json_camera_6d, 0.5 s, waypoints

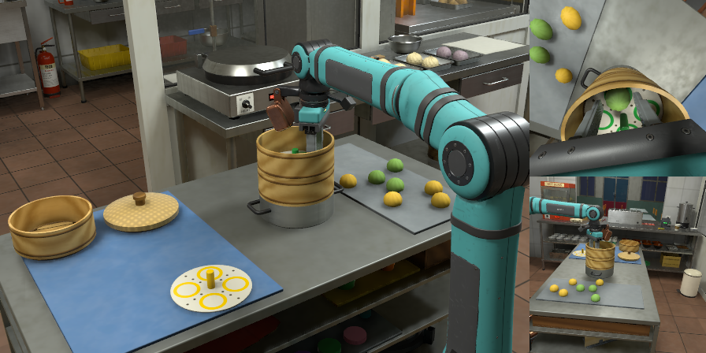R 119 -56 1492, 4 91 41, -30 41 -86, 54. Base. Camera 736, -4 -91 -42
{"arm": {"position": [0.119, -0.056, 1.492], "rotation": [0.952, 0.090, -0.294, -0.305, 0.406, -0.861], "gripper": 0.054}, "base": [0.000, 0.000, 0.000]}

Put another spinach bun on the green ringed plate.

{"arm": {"position": [0.161, -0.131, 1.480], "rotation": [0.951, 0.089, -0.294, -0.305, 0.406, -0.862], "gripper": 0.059}, "base": [0.000, 0.000, 0.000]}
